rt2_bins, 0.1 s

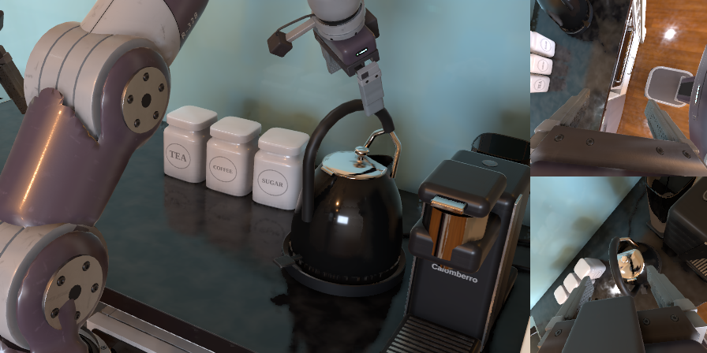R 672 -206 335, 56 -1 -83, -48 -82 -32, 94. L 302 122 301, 31 -30 -90, -95 -7 -30, 94. Camera -263 -581 661, 79 43 -44, 50 -86 6

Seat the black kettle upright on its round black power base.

0 118 128 133 128 128 128 0 128 128 128 128 128 128 0
